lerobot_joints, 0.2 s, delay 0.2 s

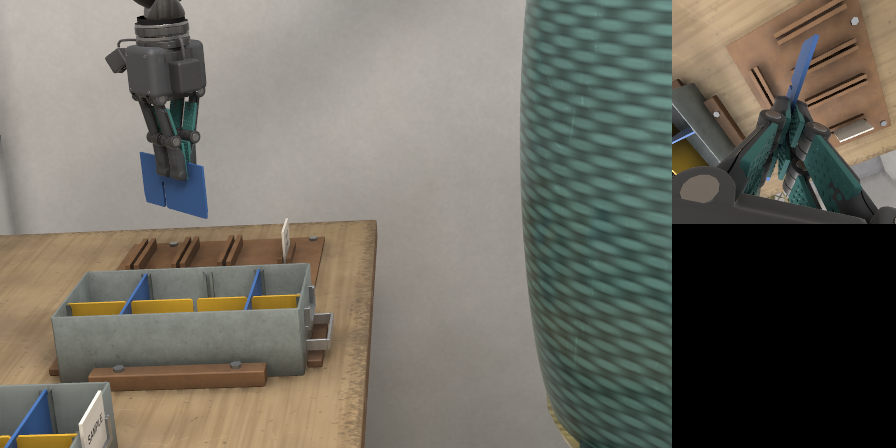R joints 124 18 49 99 -59 -61 64, 743 -1 154, 1 0 -100, -6 -100 0, 2. Torso joints 662. Camera -322 822 481, 67 -68 -30, -73 -68 -6
{"j1.pos": 123.8, "j2.pos": 18.0, "j3.pos": 49.0, "j4.pos": 98.6, "j5.pos": -58.5, "j6.pos": -60.7, "j7.pos": 63.7, "grip.pos": 2, "t1.pos": 661.6}

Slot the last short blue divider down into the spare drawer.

{"j1.pos": 121.2, "j2.pos": 18.9, "j3.pos": 55.6, "j4.pos": 103.6, "j5.pos": -63.7, "j6.pos": -63.4, "j7.pos": 33.7, "grip.pos": 0, "t1.pos": 661.3}
